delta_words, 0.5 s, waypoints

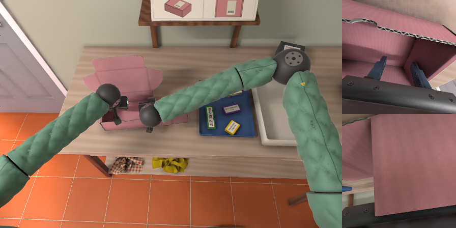R -110 821 557, -6 68 73, -100 0 -8, 2. L -270 809 524, -11 93 34, -99 -8 -9, 58. Base. Camera 856, -3 86 52, 100 3 0

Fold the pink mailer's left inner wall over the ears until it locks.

R down 13 away 2 tipaway 0 open 1 L left 33 down 19 away 3 tipaway 4 cw 1 tipleft 5 close 58
